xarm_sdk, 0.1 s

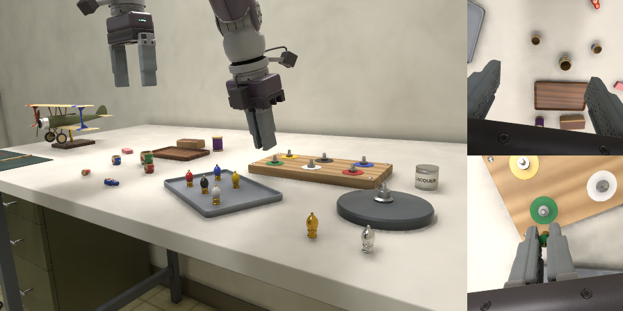R 615 10 66, 25 -1 -97, -6 -100 -1, 11. L 485 235 188, 0 0 -100, 0 100 0, 94. Camera 103 -427 188, 68 70 -21, 71 -71 -4
right.set_servo_cartesian([614.7, 9.8, 66.0, -179.6, -14.4, -3.8])
right.set_gripper_position(102)
left.set_servo_cartesian([484.7, 234.6, 188.5, -180.0, -0.1, 180.0])
left.set_gripper_position(850)

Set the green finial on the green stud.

right.set_servo_cartesian([617.1, 9.6, 65.6, -179.7, -14.4, -3.8])
right.set_gripper_position(1)
left.set_servo_cartesian([484.9, 234.5, 188.3, -180.0, -0.1, 180.0])
